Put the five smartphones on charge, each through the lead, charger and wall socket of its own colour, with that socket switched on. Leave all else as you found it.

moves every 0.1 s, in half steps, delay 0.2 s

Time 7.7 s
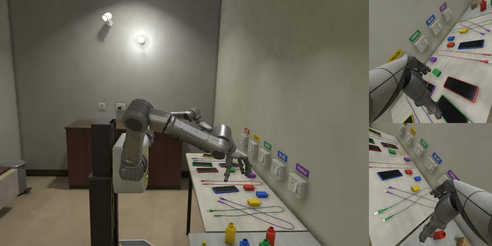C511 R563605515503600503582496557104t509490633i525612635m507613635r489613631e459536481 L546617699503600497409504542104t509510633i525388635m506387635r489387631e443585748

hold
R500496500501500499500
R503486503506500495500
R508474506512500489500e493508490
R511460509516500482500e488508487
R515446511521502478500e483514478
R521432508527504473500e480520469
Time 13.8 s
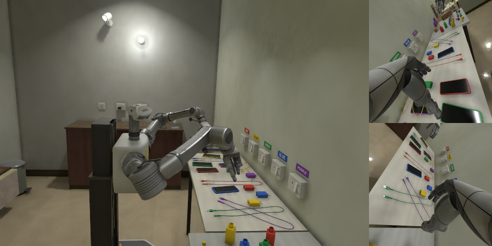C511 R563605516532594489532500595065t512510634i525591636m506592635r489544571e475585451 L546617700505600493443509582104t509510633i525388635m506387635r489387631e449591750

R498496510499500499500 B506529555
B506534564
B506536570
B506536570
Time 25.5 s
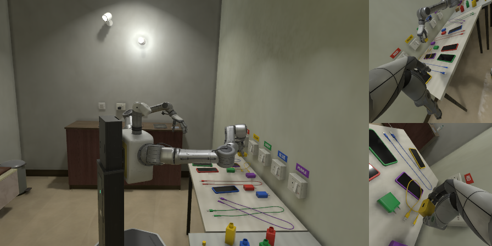C511 R610631690533594502491501600037t514522634i527576636m507576635r489546560e562604590 L492617772507600496415508552104t509510633i525388635m506387635r489387631e385591779

R506490551t503543483
R503492521t503543483
Rt503543483
Rt501536488i497479494m500483494
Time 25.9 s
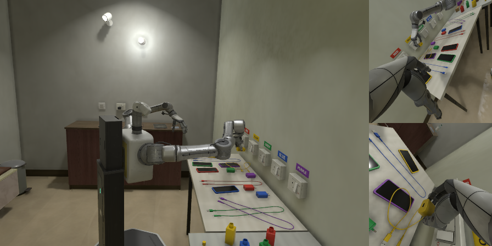C511 R611629706534594502491501600037t514522634i527576636m507576635r489546560e560601604 L492617772507600496415509552104t509510633i525388635m506387635r489387631e385590779

Rt500531491i497482495m500485496
R500498497501500499500t500531491
Rt500531491m499485495
R506498497t501531491
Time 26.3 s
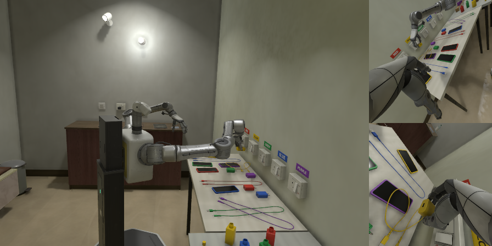C511 R611629706534594503491500600038t514522634i526576636m508576635r489546560e560601603 L492617772507600496415509552104t509510633i525388635m506387635r489387631e385591779

R519498497504502499500t501532491
R523498498504504499500t501532491
R521498497t501532491
R516496499t501532490
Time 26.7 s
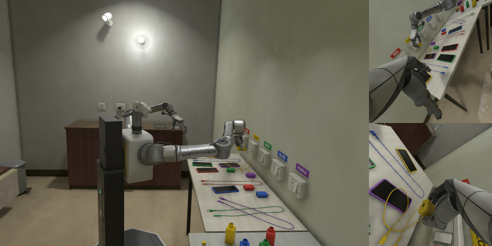C511 R614629706535594504492499600038t514522634i526576636m508576635r489546560e560601604 L492617772507600496415509552104t509510633i525388635m506387635r489387631e385591779

R514496498501500499500t501532490
R514498498t501532491
R514498498t501532491
R513498499t501532491
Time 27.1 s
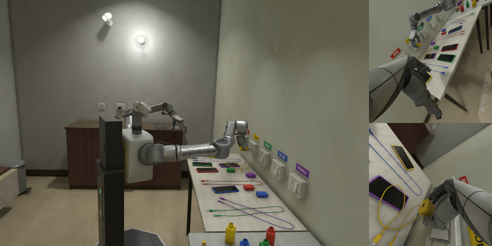C511 R617628706535594504493498600038t514522634i526575636m508576635r489546560e559601607 L492617772507600496415509552104t509510633i525388635m506387635r489387631e385591779

R516500497t501534490i497481495m499485495
R521502497t502538487i497479494m498483494
R523502498t503542484i497477492m498481492
R520500498t503544483i497476492m498480492
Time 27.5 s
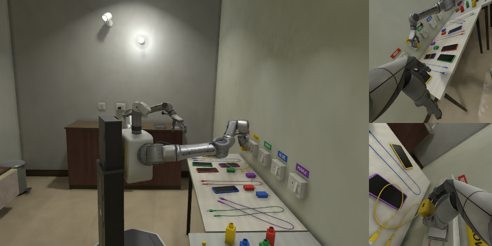C511 R620628706535594504493498600038t514522634i526575636m508576635r489546560e559600610 L492617772508600496415509552104t509510633i525388635m506387635r489387631e385591779

R523502495t505544483m499480492
R524502497t505544483
R524502497t505544483
R519502497t505544483
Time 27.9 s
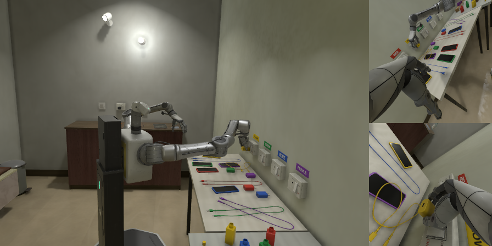C511 R621628707535594504493498600037t514522634i526575635m508575635r489546560e558600612 L491617772508600496415509552104t509510633i525388635m506387635r489387631e385591779

Rt505544483
Rt505544483
Rt505544483
Rt505544483
R513502496t502524495i498488497m499490497
R503500497t500500501i500499500m500499500
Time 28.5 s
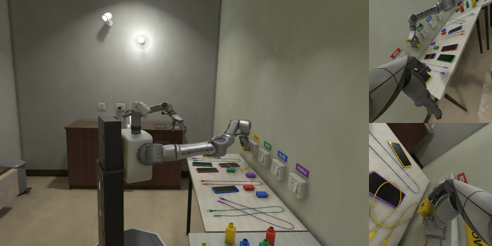C511 R622628707534594504493498600037t514521634i527575635m508575635r489546560e558600613 L492617772508600496415509552104t509510633i525388635m506387635r489387631e385591779

R500498497500500500500t500499500i500501500m500501500
hold
R490494495t500501499i500501500m500501500
R476486495t500500499i500501500m500501500
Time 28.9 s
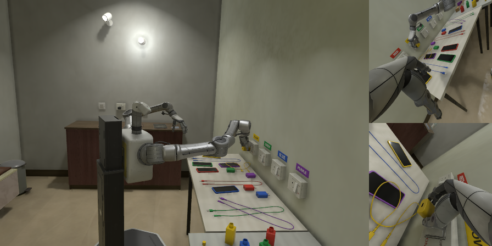C511 R623629707534594504494498600042t513519634i527576636m509577635r489546560e558600612 L493617772507600496415509552104t509510633i525388635m506387635r489387631e385591779

R462478494t500497500i500505500m500505500
R449472492t499495500i499509500m499508500r500498505
R434476484501498501500t499494500i499510500m499510500r500497507
R418490469t499493500i499510500m499510500r500498508e512504435
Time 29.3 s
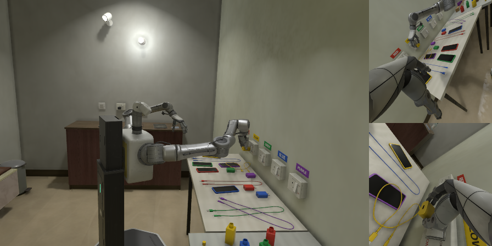C511 R617626707535594504493498600047t513517634i527580636m508580635r489546560e559600606 L492617772507600496415509552104t509510633i525388635m506387635r489387631e385590779

R421510442499496501500t499496500r500499506e511512414
R444530411499494501500e508524396
R472542388500494503500r500500502e503528387
R492548378498494504500e495530384
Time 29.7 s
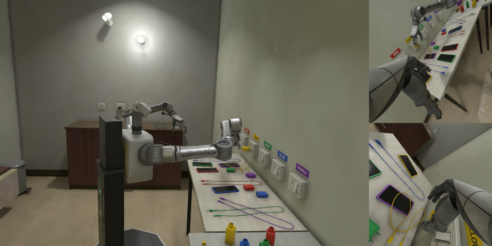C511 R602625698536593505491498600065t512510634i526591636m507591635r489543570e562602587 L492617772508600496415509552104t509510633i525388635m506387635r489387631e385591779

R509548379497492503500e487524393 Le508502503
R520552382499492501500e482520403
R538556399499494501500
R556556419499496501500
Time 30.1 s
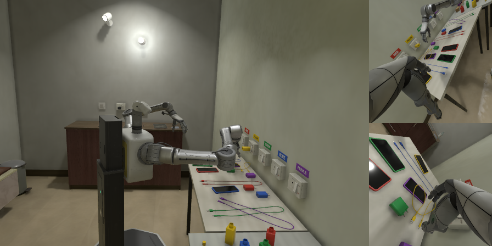C511 R601635674535593506486499599066t512510634i526592636m507592635r489543571e559607563 L492617772507600496415509552104t509510633i525388635m506387635r489387631e385591779

R562550447499496501500
R554538470499496501500
R535522488
R514508495
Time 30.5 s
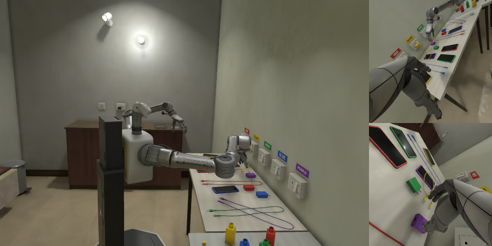C511 R612646659534594507482499598066t512510634i526592636m507592635r489543571e558612557 L492617772508600496415509552104t509510633i525388635m506387635r489387631e385591779

hold
hold
hold
R503508500
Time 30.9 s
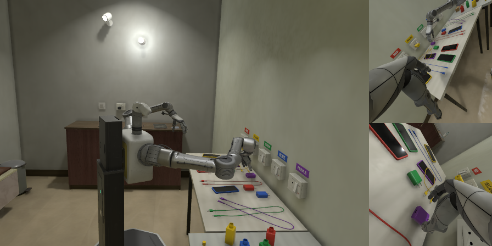C511 R615648658534594507482499598066t512510634i526592636m507592635r489543571e558612558 L492617772507600496415509552104t509510633i525388635m506387635r489387631e385591779

R507520502
R513536502
R515544502499500499500
R515548502
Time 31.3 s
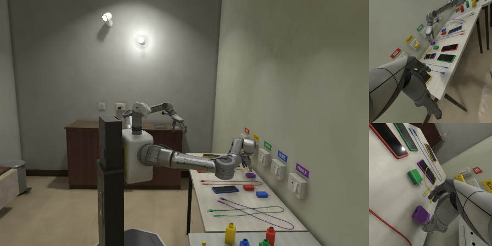C511 R617651659534594507482499598066t512510634i526592636m507592635r489543571e558614559 L492617772507600496415509552104t509510633i525388635m506387635r489387631e385591779

R513542502
R511530501
R507520499
R501510499
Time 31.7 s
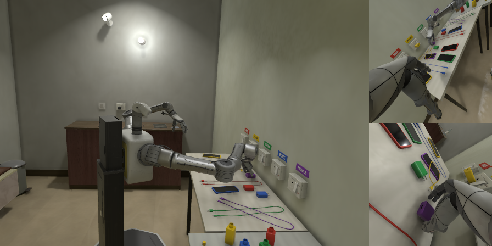C511 R620661659534594506482500598066t512510634i526592636m507592635r489543571e559619562 L492617772507600496415509552104t509510633i525388635m506387635r489387631e385591779

R500504497
hold
hold
Rt501505501i500497500m499497501
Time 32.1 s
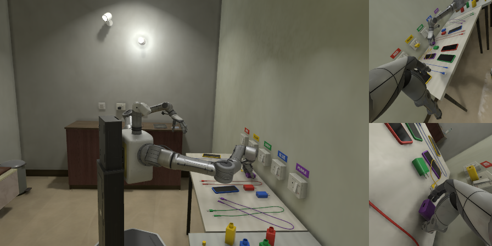C511 R621663660534594507482500598066t512510634i526592636m507592635r489543571e559620562 L492617772508600496415509552104t509510633i525388635m506387635r489387631e385591779

Rt501506500i500495500m499495500
Rt501505500m500495500
Rt501504500i500495500m500495500
Rt501504500i500495500m500495500
Rm500495500
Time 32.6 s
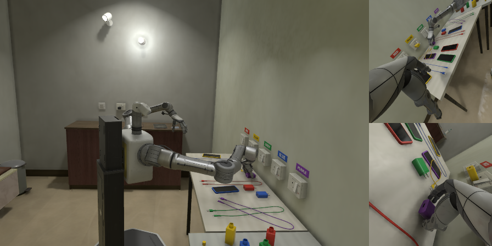C511 R621663660534594507482499598057t513515634i526590635m507587635r489543571e559620562 L492617772507600496415509552104t509510633i525388635m506387635r489387631e385591779

Rt501503500i500495500m500495500
Rt501503500m500495500
Rt501503500i500495500m500495500
Rt501503500m500495500
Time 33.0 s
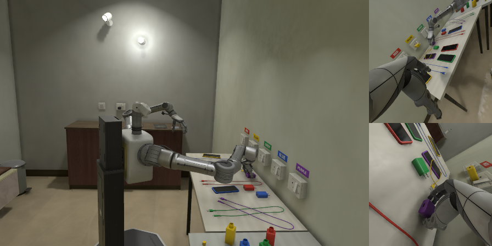C511 R621663660534594507482499598049t513519634i525589635m507580635r489543571e559620562 L492617772508600496415509552104t509510633i525388635m506387635r489387631e385591779

Rt500499500m500500499
Ri500495500m500501500
hold
hold
